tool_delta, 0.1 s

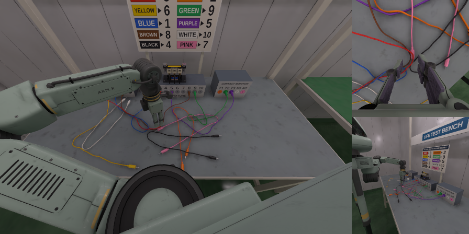R -91 447 332, -1 100 -1, 46 0 -89, 36. Base. Head -18 52. Camera 525, 0 79 62, 100 0 0

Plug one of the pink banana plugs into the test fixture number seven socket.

R518507509499501494500 B500500500
